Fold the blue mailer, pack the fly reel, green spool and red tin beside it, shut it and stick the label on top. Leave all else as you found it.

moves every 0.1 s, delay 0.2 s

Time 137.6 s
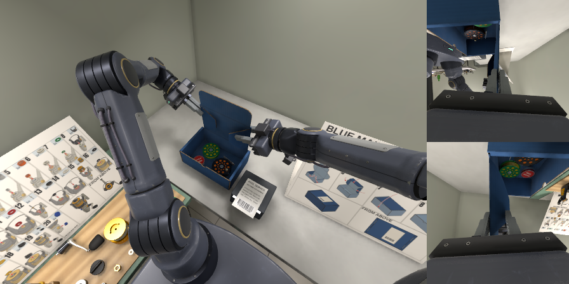C553 R519621353434549557444520419031e584546262 L488620378577549459556481581004e445555333 E533552

hold
R500499499500500500503
L500498499
hold
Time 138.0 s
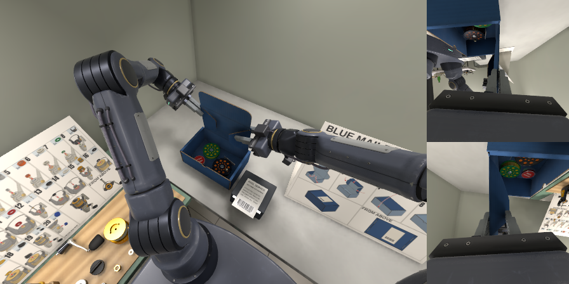C553 R519621353435549558445521419031e585546261 L488621377577549459556480580004e444555332 E533552

hold
hold
R501500499500500500497
R501500499500500500509
hold
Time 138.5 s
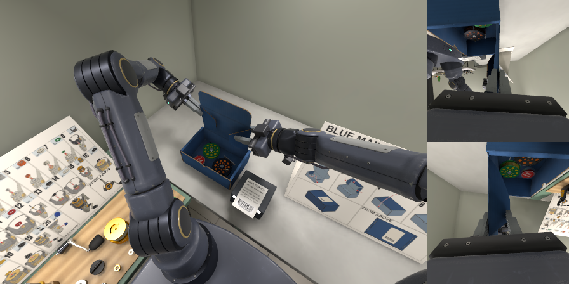C553 R519621353435549557445521419034e584546261 L488620377577549459556480580004e444555332 E533552

R500499498
hold
hold
hold
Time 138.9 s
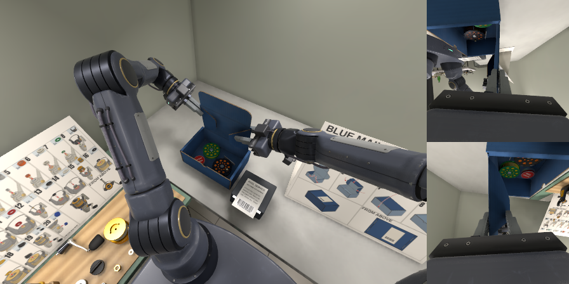C553 R519621353435549557445521419033e584546261 L488620377577549459556480580004e444555332 E533552

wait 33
R499500499501501500500 L500499498502500499500
R497501495505501497500 L498500495505500496500
R495503492510501494500 L495502491509499493500
R494504488511499493500e529517501 L494502490511499493500
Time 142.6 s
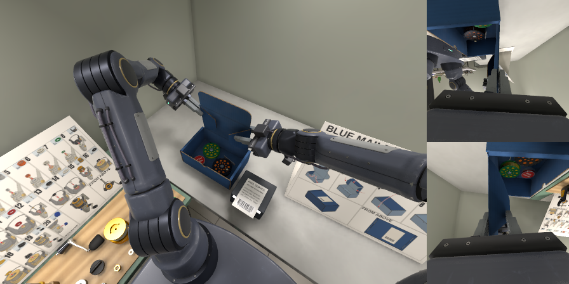C553 R519621353435549558445521419033e585546261 L488620377577549459556479580004e444555332 E533552

R495504488508499494500e513508500 L496502491510500494500
R496504492507499494500e495497500 L496502493507500495500
R496505494506500495500e481489500 L496502494506500495500
R497504494507500496500e471483498 L496502494506500495500
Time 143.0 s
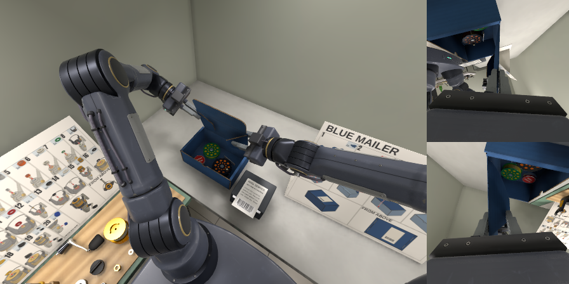C553 R517623349439547564447537423033e593551261 L486622374581547466553463576004e441552328 E533552

R497502494507500496500 L497502494506500495500
R498502494506501496500 L497502494506499496500
R497503493508501495500 L496503493508499495500
R495508489513500491500 L493507489513500491500
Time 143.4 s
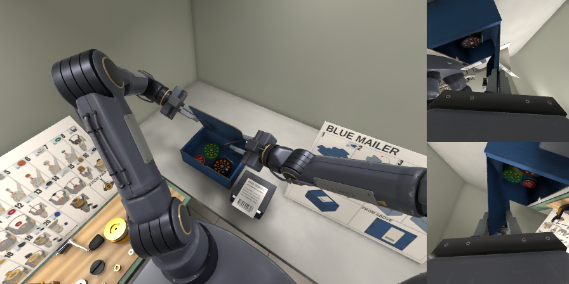C553 R515625347441544568450546427033e583545260 L484623372584544469551454573004e440552326 E533552

R495511486517500488500 L491510486516500488500
R497512486516500489500 L492511487515500488500
R504509487512501492500 L494509491512500491500
R517505483506501495500
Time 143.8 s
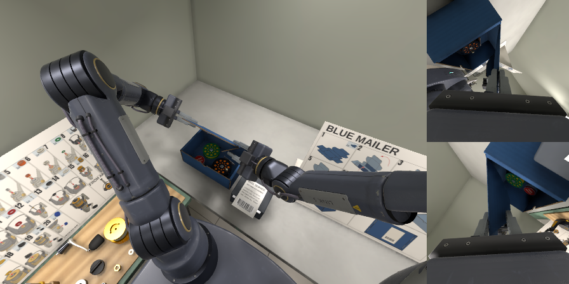C553 R513628343447538576458566438033e569541261 L481627367590538478543434562004e437551323 E533552

R526500480
R525497483 L501498498
R519495489499498498500
R516489493497494492500
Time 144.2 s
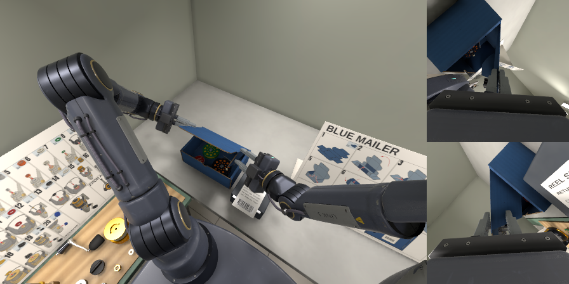C553 R519630337450535579462573444033e567540260 L480629366592534480539427556004e435552323 E533552

R515484496496491487500
R510485499496492487500
R504489502497493488500
R500490504498493489500
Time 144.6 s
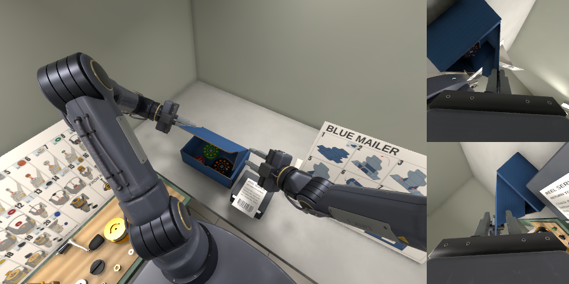C552 R526626334448542574473575439033e574537249 L480628366592534480539427556004e435552323 E533552

R500489504498493489500
R500489504498493490500e500498493
R500489504498493489467e487495495
R497488505497492487500e474492496
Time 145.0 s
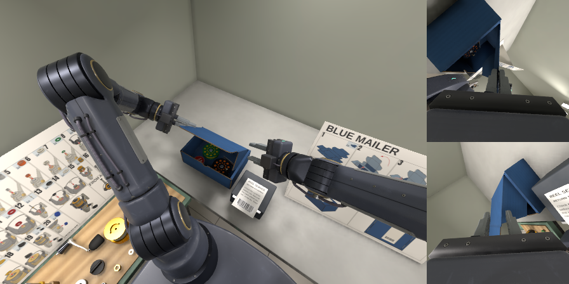C552 R527621336449555566495575434033e578536243 L480628366592534480539427556004e435552323 E533552

R496487506497491485500e467491497
R496487506496491484500
R491488507496491483500
R478487510496488479500
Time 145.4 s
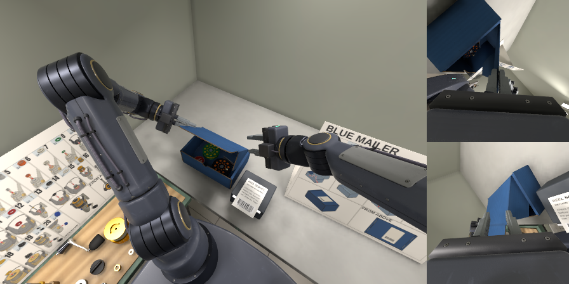C552 R526616339453566558517572432029e569533241 L480628366592534480539427556004e435552323 E533552

R464489513495487478500
R453491514495487478500
R448493514496488479500
R447493514496488480500
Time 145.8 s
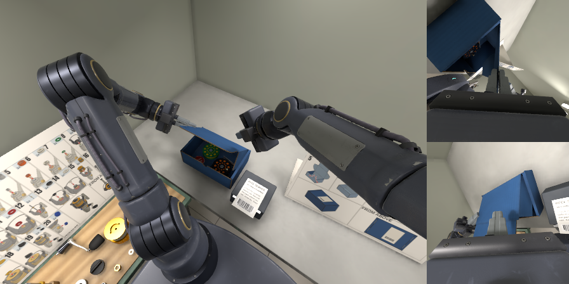C552 R518612344464580548544560433000e551533245 L480628366592534480539427556004e435552323 E533552

R448493514496488480500
R449493514496488481500
R456494512497489484500
R467495508498492488500
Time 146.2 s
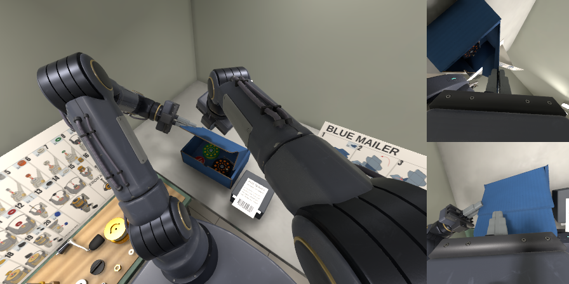C553 R493609351486592536573534441000e528540254 L481628366592534480539427556004e435552323 E533552

R480496504499495493500
R491497501500498497500
hold
hold
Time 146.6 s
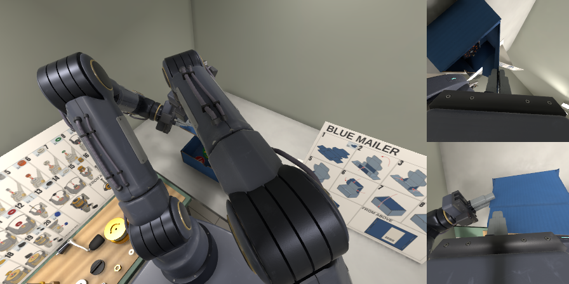C553 R481608354497595532583520448000e516550263 L481628366592534480539427556004e435552323 E533552

hold
R500499499
R502500494500499500500
R506503482500496500500
R506508474500495500500
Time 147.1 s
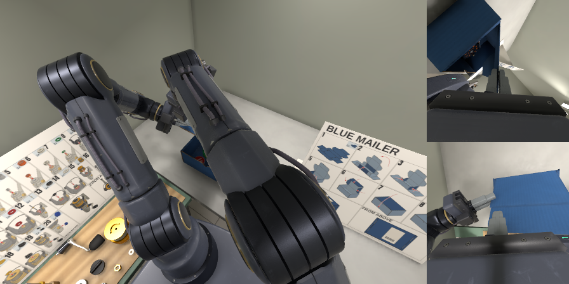C553 R481607354497594533583520449000e515551263 L481628366592534480539427556004e435552323 E533552

R501514476
R495520483e493498488
R494524488
R495528492
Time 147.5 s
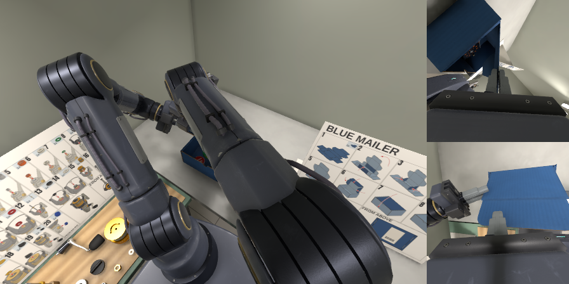C552 R482611346496594533586520453000e517546256 L481629366592535480539427556004e435552323 E533552

R500529497
R503528502
R505526505
R505523506 L499498498501500499500
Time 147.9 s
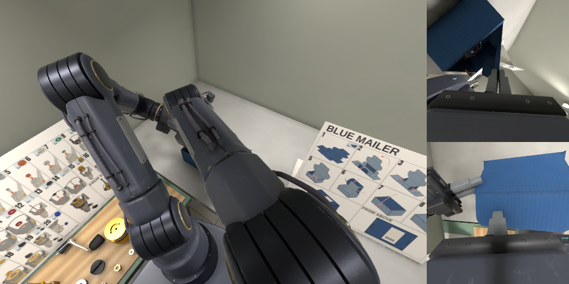C553 R480620343496594533586520453000e514546255 L481629366592535480540427556004e435552323 E533552

R505522506 L498500496503500497500
R505522506 L498503495506499495500
R504522504 L497505493508499493500
R502520501 L496507492510500492500
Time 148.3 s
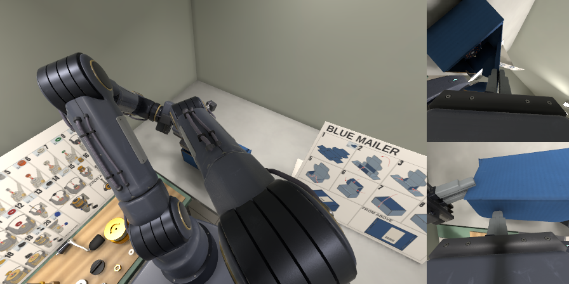C553 R482630346496594533586520453000e513549258 L480629366592534481539425554004e435552323 E533552

R501518499 L495509491511501492500
R499516497 L496511492512501493500
R498515495 L496511492512500493500
R497511493 L497510493511500493500
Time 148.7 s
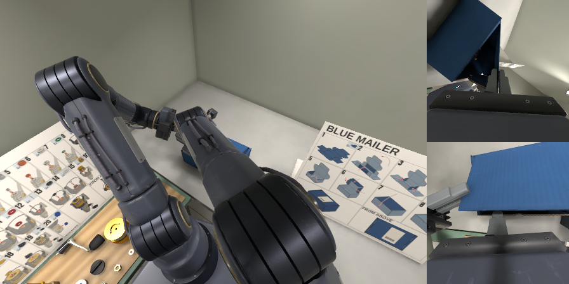C553 R482638346496595532586520453000e512551261 L479632364595527486530415543004e432555324 E533552

R494500489 L497508494508501495500
R495484487 L498505496505501497500
R503465489
R512460496
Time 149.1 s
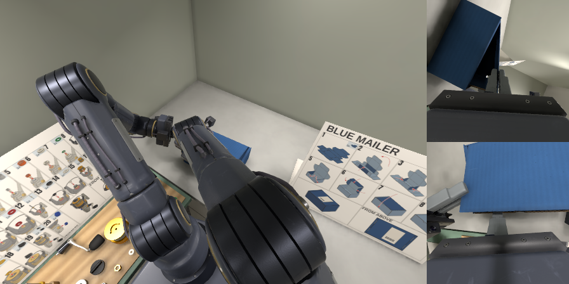C553 R481643343496595532586520453000e510552259 L478636362598520490522407529004e428558326 E533552

R519473508
R522492518
R524498522
R521501517
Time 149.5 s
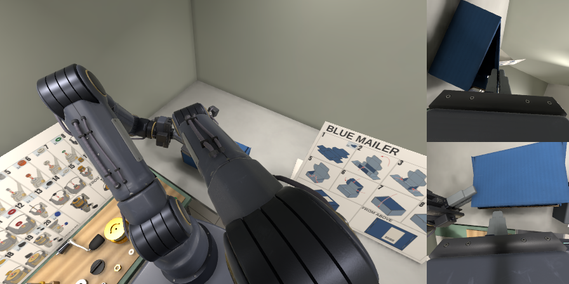C552 R483630341496594533586520453000e515546255 L478637361598519490521406527004e428559326 E533552

R512508504
R504511496
R500507494
hold
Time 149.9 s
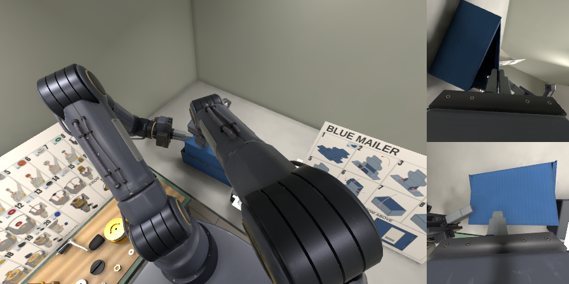C553 R492631349496595532586520453000e519547261 L478637361598519490521406528004e428559326 E533552

hold
R500499499
L500499499500500500516
hold
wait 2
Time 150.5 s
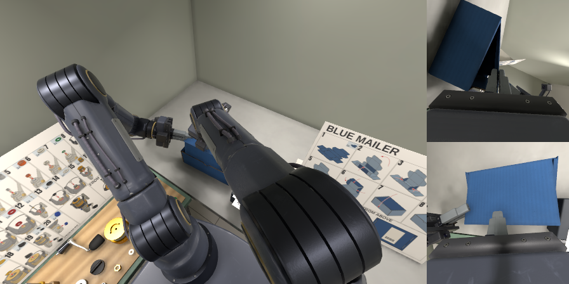C553 R492633348496595532586520453000e519547260 L478637361598519490521406528004e428559326 E533552

hold
L501499498
L498500500500500500504
L490501503
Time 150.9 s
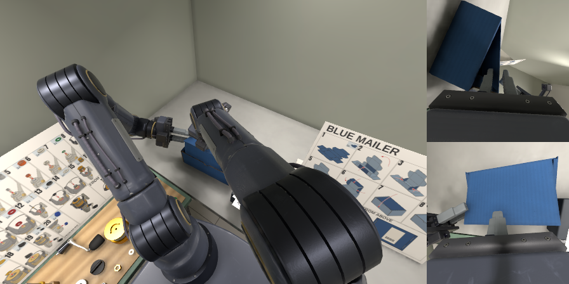C553 R492633348496595532586520453000e519547260 L477637361598519490521406528020e428559326 E533552

L483502507
L481502508
R500503498500499500500 L484501507501501501476
R499512497500496500500e497503502 L491497504502501503500
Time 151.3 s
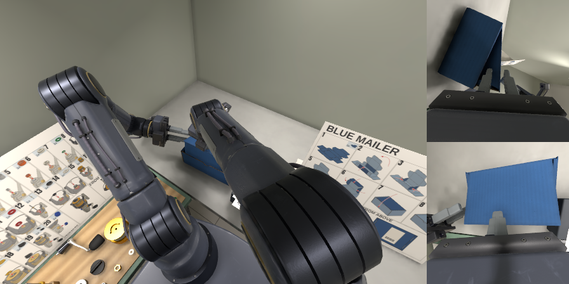C553 R492633348496595532586520453000e519547260 L474638363598519490521406528024e427561327 E533552

R499520495500495500500 L496494502504500507500
R499522495 L497491501507500512500
R500520495 L498490502509500515500
R500517496 L501490505510502516500
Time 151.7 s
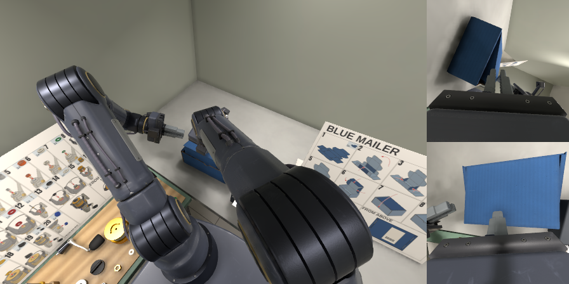C553 R492639347494595532588520457000e518548261 L469637366596526491528407524001e427560326 E533552

R500514497 L507491507510504516500
R500508499 L517493511509507514500
R501500499 L524496513507509512500
R502490498 L528497515507511512500
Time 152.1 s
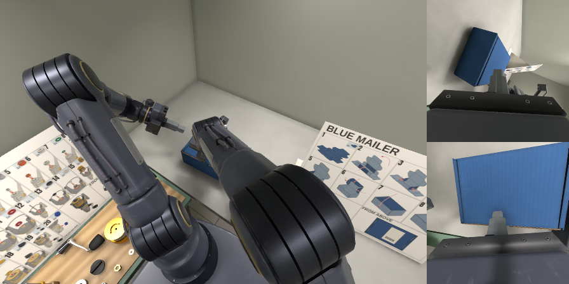C553 R491645346494595532588520457000e516550263 L469634368588546492547412511000e433551319 E533552

R507479495501499500530 L528497515507511512500
R515470489500498499500 L529496515507511512500
R526470482500497496500 L529497515507511511500
R537479476499496493500 L528497515507511511500
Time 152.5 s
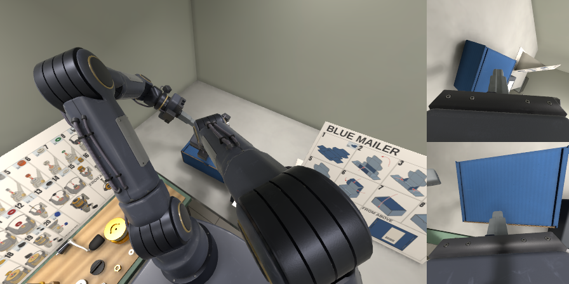C553 R493640345494594532589520458000e518548261 L481633375575564485564423493000e438549320 E533552

R545491471499494490500 L527497515507511511500
R552498467498493489500 L528496516507511512500
R552501465498493488500 L528497516507511511500
R553502465499493488500 L527497516507511511500
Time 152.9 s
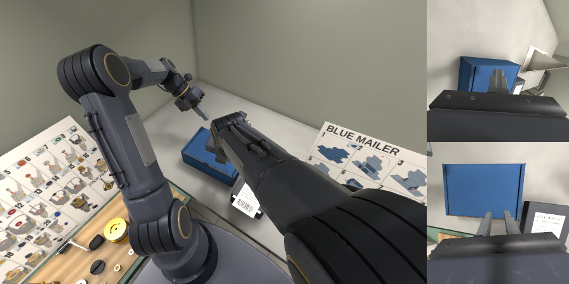C553 R510633335502595531593509464030e526540251 L493631382561577480573436474000e444549325 E533552

R554502465499493488500 L527497516507511511500
R554502465498492488500e515491475 L528496516507511511500
R554502465498492487500 L528496517507511511500
R554502465498492487500 L527496517507511512500
